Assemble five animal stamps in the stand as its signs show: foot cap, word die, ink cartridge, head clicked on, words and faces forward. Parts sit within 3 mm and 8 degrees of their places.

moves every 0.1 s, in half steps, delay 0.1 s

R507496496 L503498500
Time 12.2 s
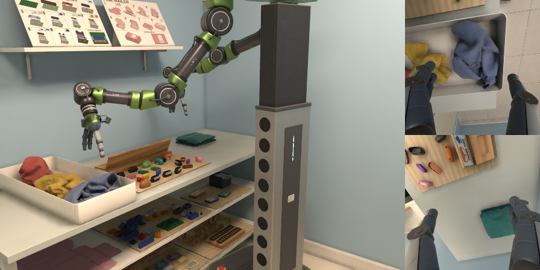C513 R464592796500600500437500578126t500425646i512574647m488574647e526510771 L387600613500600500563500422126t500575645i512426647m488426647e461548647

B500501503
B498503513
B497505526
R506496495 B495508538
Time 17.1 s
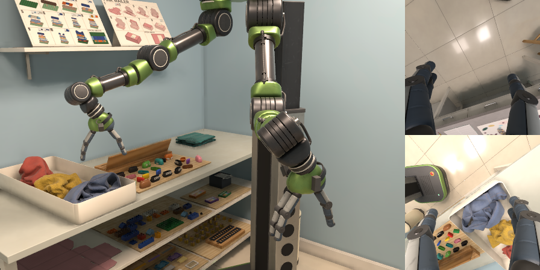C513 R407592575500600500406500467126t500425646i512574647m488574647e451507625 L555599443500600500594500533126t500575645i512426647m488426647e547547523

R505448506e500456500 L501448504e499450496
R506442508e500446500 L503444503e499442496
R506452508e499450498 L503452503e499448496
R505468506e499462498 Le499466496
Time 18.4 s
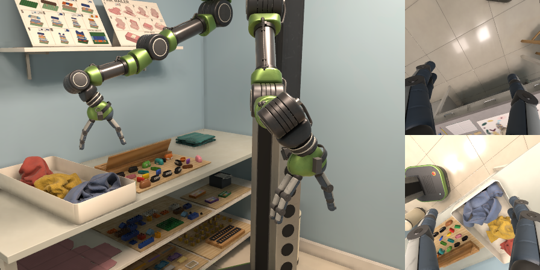C513 R407583576500600500407500464122t500430646i512569647m488569647e451498626 L555589443500600500594500534126t500575645i512426647m488426647e547538524

R474554562492440506500t500510499i500490499m500490499e506554529
R466566581492424506500t500511500i500489500m500489500
R464570594494414505500t500511500i500489500m500489500
R466570608497408505500t500512500i500488500m500488500
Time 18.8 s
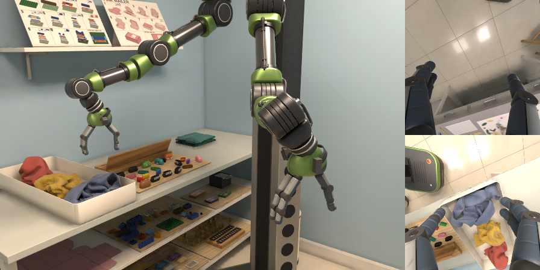C513 R401592585497600495423495436094t500444646i512555647m488555647e452509631 L554590443500600500594500533126t500575645i512426647m488426647e547538524

R470566620501408504500t500511500i500489500m500489500
R478558634505412503500t500511500i500489500m500489500
R485548644508416504500t500511500i500488500m500488500
R496540650508426501500t500512500i500488500m500488500
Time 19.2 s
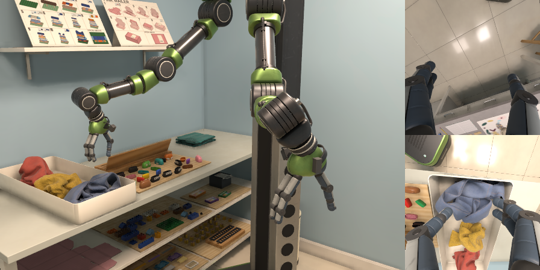C513 R396603604498600494464494407067t500457646i512541647m488541647e460527643 L554589443500600500594500534126t500575645i512426647m488426647e547538523

R507534651509436498500t500505499i500496499m500496499
R516530652507444496500t500517496i500487498m500487498
R523530654506448498500t500505499i500497499m500497499
R527532653503452497500t500516497i500487498m500487498
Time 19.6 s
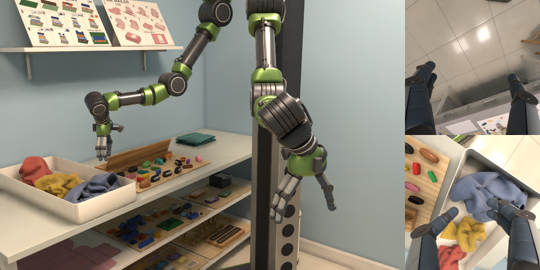C513 R397608628501600498499498400041t500471644i512530646m488530646e472542658 L555589443500600500594500534126t500575645i512426647m488426647e547537523

R533538650500454497500t500495502i500503501m500503501
R535546646497454497500
R537556642495454497500t500491502
R534570636494450500500
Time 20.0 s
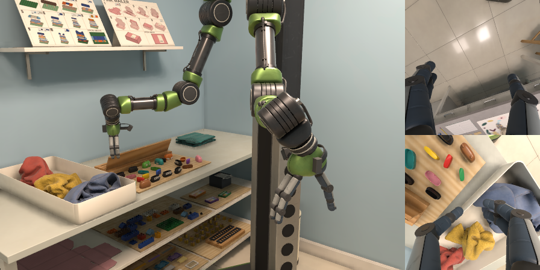C513 R403615651503600498525497403042t500470645i512530646m488530646e486551672 L555589443500600500594500533126t500575645i512426647m488426647e547537523

R531582629494446502500
R528590613497444505500
R522590597500444506500
R519584578504448507500
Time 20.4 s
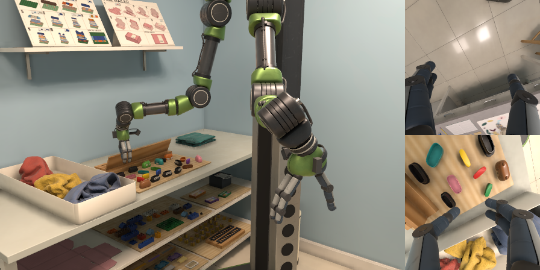C513 R408628671504600495552494415046t500468646i512531647m488531647e498555680 L555589443500600500594500533126t500575645i512426647m488426647e547537523

R517576564505452509500
R514560548505460509500
R510546533505468506500
R507526520504480505500
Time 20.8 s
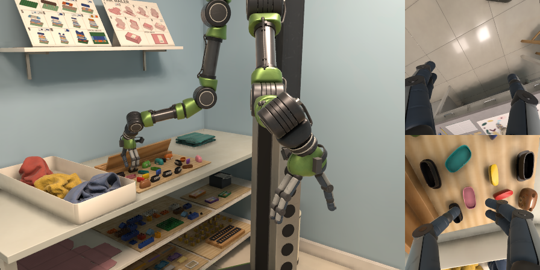C513 R410640681501600499572498431046t500468646i512531647m488531647e503556682 L555589443500600500594500533126t500575645i512426647m488426647e547537523

hold
hold
hold
hold
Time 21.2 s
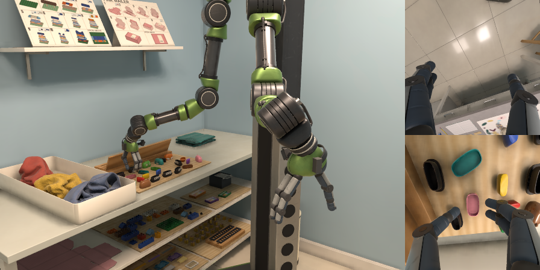C513 R411642682500600500576500436046t500468646i512531647m488531647e504556683 L554589443500600500594500533126t500575645i512426647m488426647e547537523

hold
hold
R500500503
R501500504
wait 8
R497516497500502500500t500503500i500497500m500497500
R495534494499506498500t500505500i500495500m500495500
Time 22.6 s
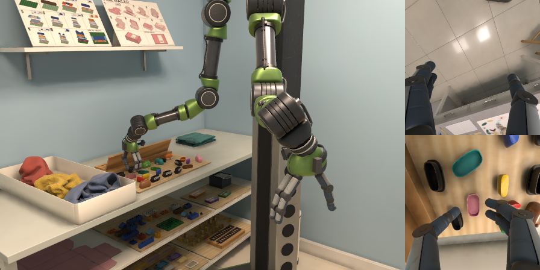C513 R411643682500600500576500435045t500469646i512531647m488531647e504556683 L555589443500600500594500533126t500575645i512426647m488426647e547537523

R495542494499508498500t500505500
R497540497t500505500i500495500m500495500
R500526500500504500500t500505500i500495500m500495500
Rt500505500i500495500m500495500
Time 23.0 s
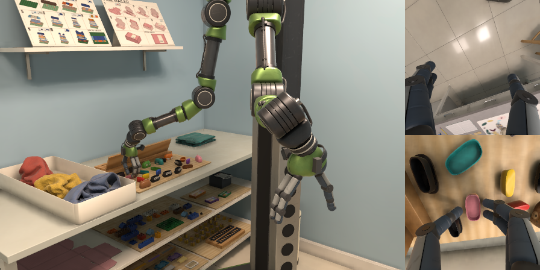C513 R410649681501600500574499433033t500475645i512525646m488525646e499555682 L554589443500600500594500533126t500575645i512426647m488426647e547537523

Rt500505500i500495500m500495500
Rt500505500i500495500m500495500
Rt500505500i500495500m500495500
Rt500502499i500499499m500499499
Rt500505498i500497499m500497499
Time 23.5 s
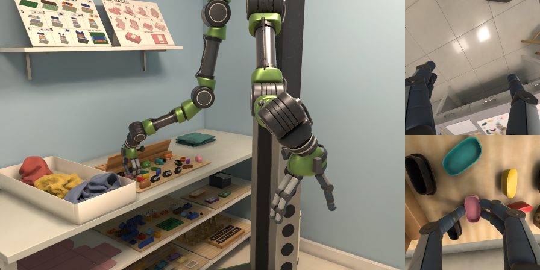C513 R410650681500600500574500432025t500479646i512521647m488521647e499555682 L555589443500600500594500534126t500575645i512426647m488426647e547537523

Rt500508497i500495498m500494498
R500492503t500509497i500493498m500493498
R501476504
R500454513m500493498
R499430527
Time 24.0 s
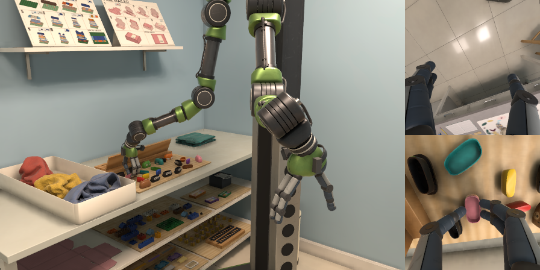C513 R410647682500600500574500432023t500480645i512520646m488521647e501556682 L554589443500600500594500533126t500575645i512426647m488426647e547537523

R497416549
R493408572498498501500
R490410590499496498500
R486416604499496498500
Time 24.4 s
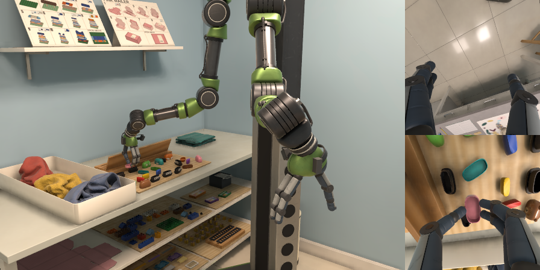C513 R409633691500600499574499433023t500480645i512520646m488521647e506556684 L555589443500600500594500534126t500575645i512426647m488426647e547537523

R482426612499496498500
R479438620500496500500
R475454626500496500500
R472474631500496500500
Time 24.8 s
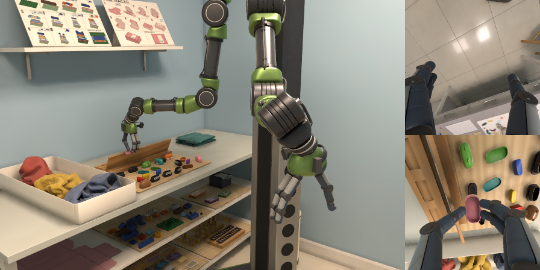C513 R406622709501600499576498435023t500480645i512520646m488521647e504556686 L554589443500600500594500533126t500575645i512426647m488426647e547537523

R472498631500496500500
R474522630500496500500
R477542624500496500500
R480558622500496500500
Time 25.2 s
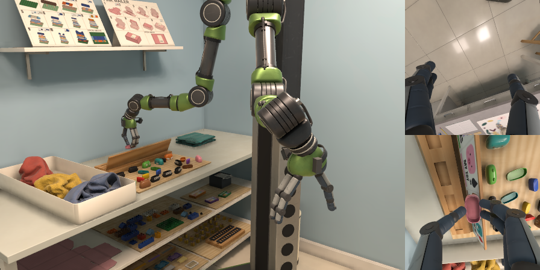C513 R402624730501600498577498437023t500480645i512520646m488521647e495554691 L555589443500600500594500534126t500575645i512426647m488426647e547537523

R487564611500496500500
R491564597
R495552575
R497536549501498502500
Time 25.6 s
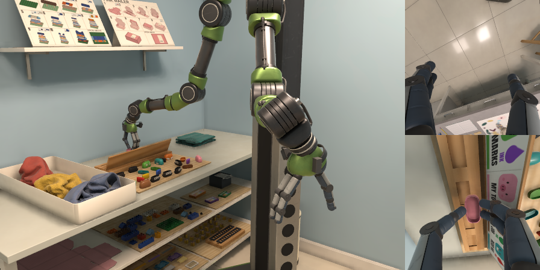C513 R400634746502600498578497438023t500480645i512520646m488521647e486551699 L554589443500600500594500534126t500575645i512426647m488426647e547537523

R500522528
hold
hold
hold
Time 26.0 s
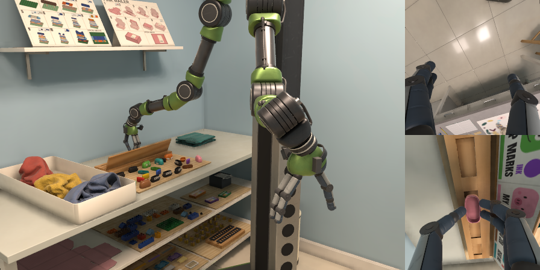C513 R400637749501600498579498439023t500480645i512520646m488521647e484550701 L554589443500600500594500533126t500575645i512426647m488426647e547537523

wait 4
R501510502
R500522500501500502500
R500528500
R498528501
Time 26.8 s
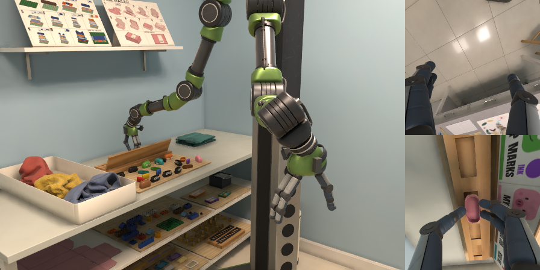C513 R400639749501600498579498438023t500480645i512520646m488521647e483549702 L555589443500600500594500533126t500575645i512426647m488426647e547537523

R500520503
R501514502
hold
hold
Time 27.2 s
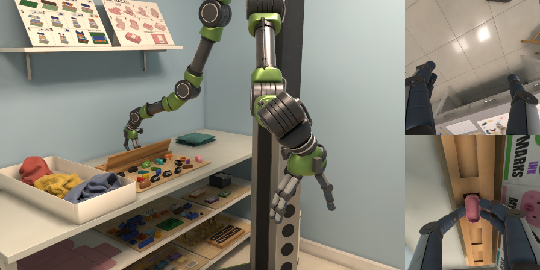C513 R399642749501600499579499439023t500480645i512520646m488521647e481548702 L554589443500600500594500533126t500575645i512426647m488426647e547537523

hold
R501500502
hold
R501502502t500504499i500496499m500496499
Rt500501500i500499500m500499500
Rt500498500i500502500m500502500
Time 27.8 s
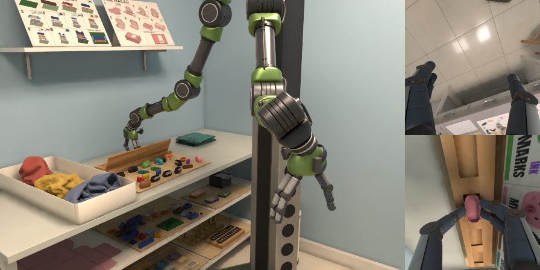C513 R399643749501600499579499438024t500479645i512521647m488521647e481548702 L554589443500600500594500533126t500575645i512426647m488426647e547537523

Rt500497500i500503500m500503500
R501490502t500496500i500504500m500504500
R501472502t500492500i500508500m500508500
R507450502500512500500t500491500i500508500m500508500
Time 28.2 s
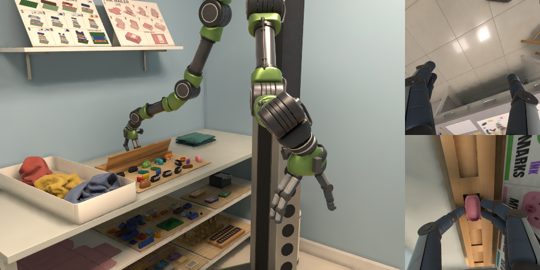C513 R399642749501600499579499438034t500475646i512525647m488526647e482549702 L554589443500600500594500534126t500575645i512426647m488426647e547537523

R518430503500534500500
R538418505500562500500
R560416506500586500500
R582424510502602499500
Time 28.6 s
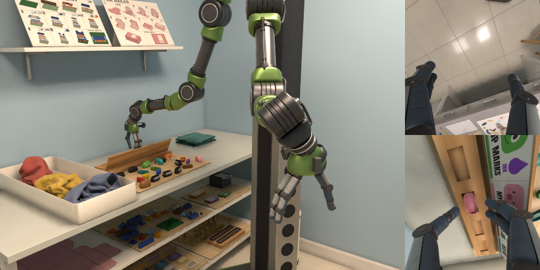C513 R404630749500600498560499420046t500468645i512531647m488531647e489552698 L554589443500600500594500533126t500575645i512426647m488426647e547537523

R597438509502608499500
R607454509502612499500
R616472507502612499500
R619490504502612499500
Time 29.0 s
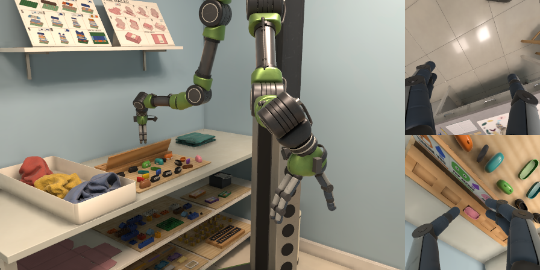C513 R420621750499600499504499400046t500468645i512531647m488531647e497554694 L555589443500600500594500533126t500575645i512426647m488426647e547537523

R620506503500612497500
R618522503500612497500
R615536502500612497500
R612548502500612497500
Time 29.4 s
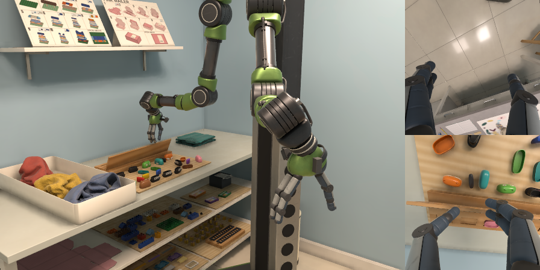C513 R438623750499600500445499416046t500468645i512531647m488531647e503556692 L555589443500600500594500533126t500575645i512426647m488426647e547537523

R609556502500612497500
R606558504500612497500
R605562503500612497500
R600560504500606497500
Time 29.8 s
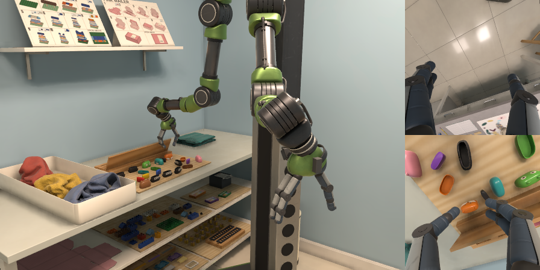C513 R455633750499600500407499464046t500468645i512531647m488531647e505556692 L554589443500600500594500533126t500575645i512426647m488426647e547537523

R592556503499596498500
R576546503499574498500
R555534503499546498500
R535522501
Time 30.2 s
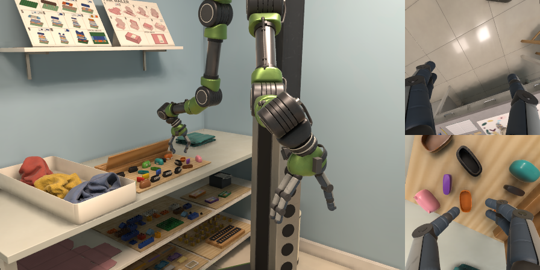C513 R468641750500600500400500508046t500468645i512531647m488531647e507556693 L555589443500600500594500534126t500575645i512426647m488426647e547537523

hold
hold
hold
R503500503
hold
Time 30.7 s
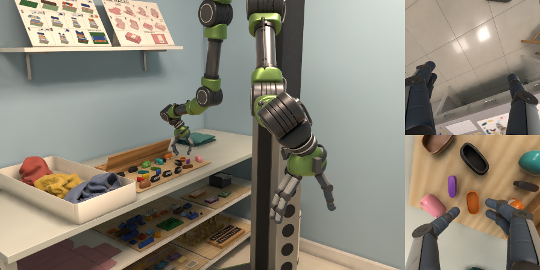C513 R471642749500600500401500512046t500468645i512531647m488531647e507556693 L554589443500600500594500533126t500575645i512426647m488426647e546537523

hold
hold
R500520506t500504500i500496500m500495500
R500538506t500505500i500495500
R500546506t500505500i500495500m500495500
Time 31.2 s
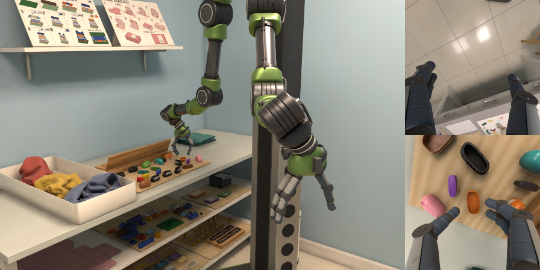C513 R471643750500600500401500511043t500469645i512530647m488529647e507556694 L555589443500600500594500534126t500575645i512426647m488426647e547537523

R501540504500498500500t500505500i500495500m500495500
R500526503t500505500i500495500m500495500
R501514502t500505500i500495500m500495500
Rt500505500i500495500m500495500
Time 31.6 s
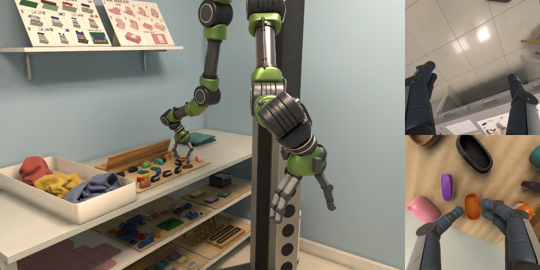C513 R470649750501600500401501511031t500476645i512524647m488524647e505555695 L554589443500600500594500533126t500575645i512426647m488426647e547537523

Rt500505500i500495500m500495500
Rt500501500i500495500m500495500
Rt500502499i500498499m500498499
Rt500506498i500496498m500496498
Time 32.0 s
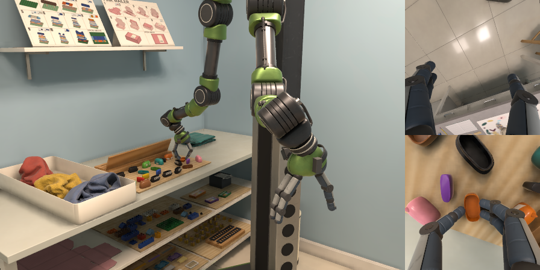C513 R470649750500600500401500511025t500478646i512520647m488520647e505555695 L555589443500600500594500534126t500575645i512426647m488426647e547537523

Rt500510497i500495498m500495498
Ri500494498m500494498
R500498503t500509497
R500484503
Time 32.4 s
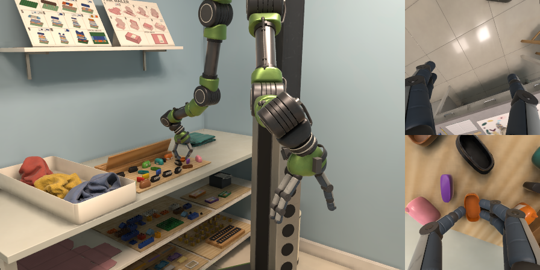C513 R470650750500600500401500511024t500479645i512520646m488520646e505555695 L555589443500600500594500533126t500575645i512426647m488426647e547537523

R497466505500504500500
R492448509500528500500i500493498m500493498
R485438513501556504500
R477432519509584516500
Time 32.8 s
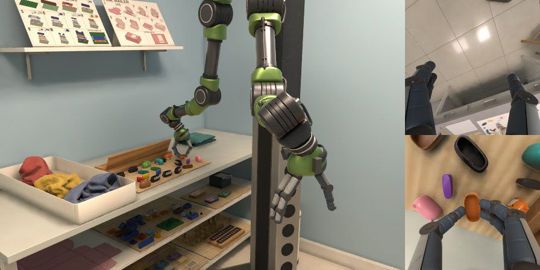C513 R469643751500600501403500522023t500480645i512520646m488520646e505556695 L555589443500600500594500533126t500575645i512426647m488426647e547537523

R470432523518604527500
R465434527519622531500
R459436529513632531500
R455440533501638523500
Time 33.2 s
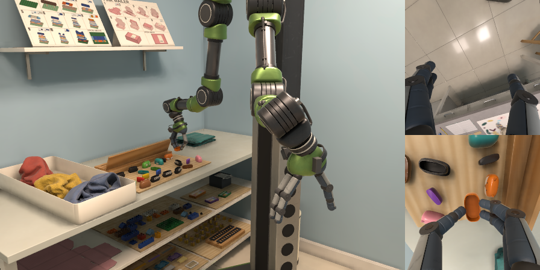C513 R463632755489598514435482574023t500480645i512520646m488520646e508556693 L555589443500600500594500533126t500575645i512426647m488426647e547537523

R450446537489638515500
R445450544473634502500
R442456546464626494500
R439462549465622493500
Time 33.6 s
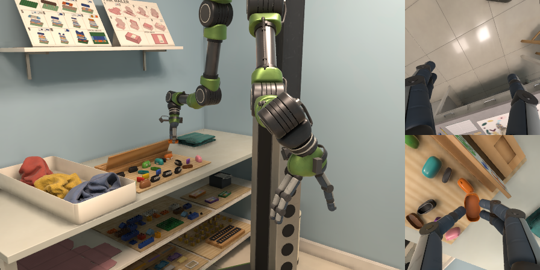C513 R455624762495599511504489599023t500480645i512520646m488520646e504554701 L554589443500600500594500533126t500575645i512426647m488426647e546537523

R439468549475620495500
R438478547486624499500
R437486546493626501500
R437502546498628501500
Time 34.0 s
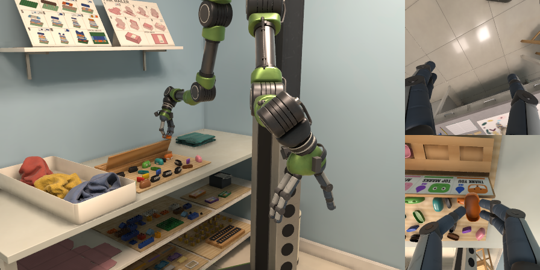C513 R445620769501600501565498576023t500480645i512520646m488520646e500552709 L554589444500600500594500533126t500575645i512426647m488426647e547537523

R437516546498630501500
R441532545501630502500
R444542542501630502500
R450552540503630500500
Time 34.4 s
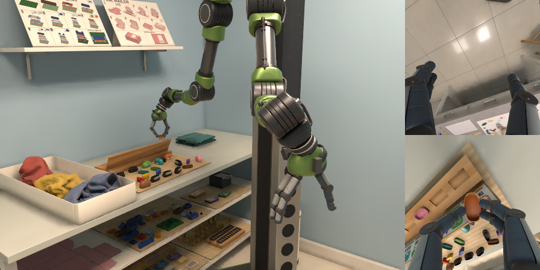C513 R435624777502600499599498514023t500480645i512520646m488520646e498552709 L554589443500600500594500534126t500575645i512426647m488426647e546537523

R454558536503626500500
R459558532503614500500
R465552527504596502500
R474542519504564502500
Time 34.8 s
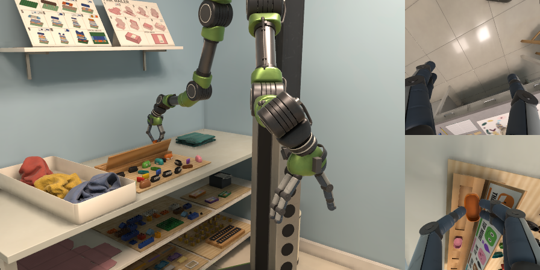C513 R428633782502600497587497451023t500480645i512520646m488520646e494550711 L554589443500600500594500533126t500575645i512426647m488426647e547537523

R483530514
hold
R498508504
hold
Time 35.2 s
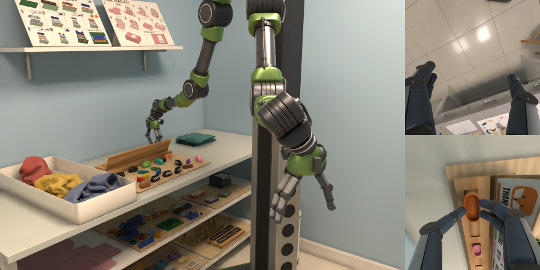C513 R426636783501600498579498439023t500480645i512520646m488520646e491549712 L554589444500600500594500533126t500575645i512426647m488426647e547537523

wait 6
R503500500
hold
hold
hold
R502512499501500502500
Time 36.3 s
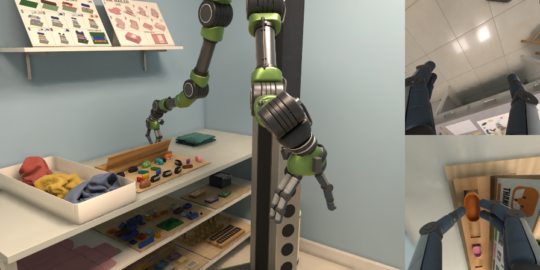C513 R426637783501600499579498439023t500480645i512520646m488520646e491549712 L554589443500600500594500533126t500575645i512426647m488426647e547537523

R500524497503500503500
R500532497
R500530500503500503500
R501522502
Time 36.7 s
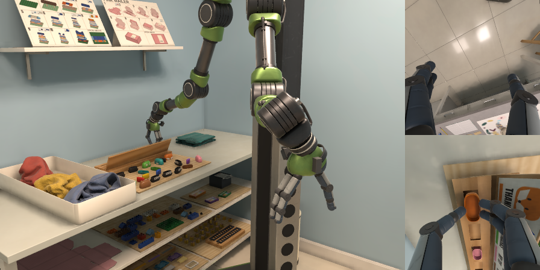C513 R426640783500600500579500439023t500480645i512520646m488520646e491549713 L554589443500600500594500533126t500575645i512426647m488426647e547537523

R503514500
R503508500
hold
hold
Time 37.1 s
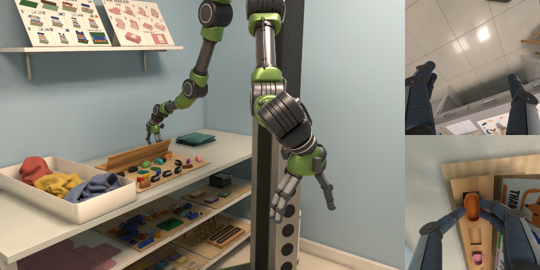C513 R426643783500600500579501439023t500480645i512520646m488520646e490548713 L554589443500600500594500533126t500575645i512426647m488426647e547537523

hold
R501502502t500506498i500495498m500495498
Rt500502500i500498500m500498500
Rt500499500i500501500m500501500
R501498502t500498500i500502500m500502500
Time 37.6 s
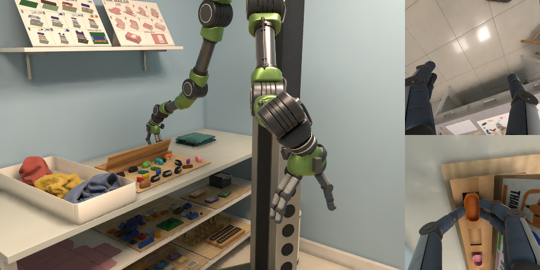C513 R426643783500600500579501439025t500479646i512520646m488520647e490548714 L554589443500600500594500533126t500575645i512426647m488426647e547537523

R501482502t500497500i500504500m500504500
R502464499500496500500t500496500i500505500m500505500
R501446492500474500500t500489500i500512500m500512500
R502436480500448500500t500484500i500516500m500516500
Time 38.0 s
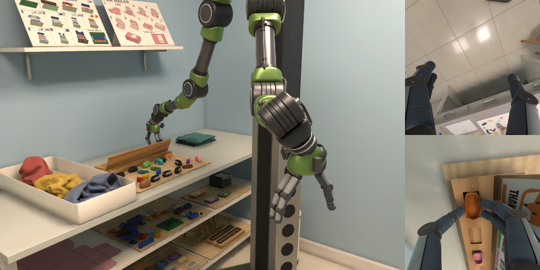C513 R426640783500600501580501440033t500475646i512525647m488524647e492550712 L554589444500600500594500533126t500575645i512426647m488426647e547537523

R499434464500416500500t500486500m500514500
R497440447500396500500
R494448434498382501500
R493458424498376501500
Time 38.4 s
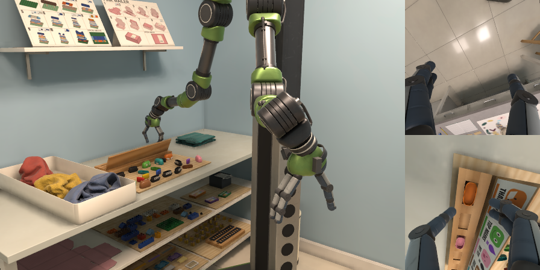C513 R426630777500600501598500480062t500460646i512539647m488539647e496551708 L555589443500600500594500533126t500575645i512426647m488426647e547537523

R494466421498374501500
R495472417498374501500
R497476416497374500500
R500480413497376500500
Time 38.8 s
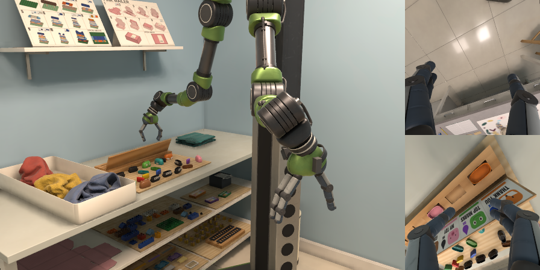C513 R424624764500600501588500547064t500459646i512539647m488540647e495551708 L554589443500600500594500533126t500575645i512426647m488426647e547537523

R500484413497376500500
R503488414497376500500
R504490412497374497500
R507492413502376499500
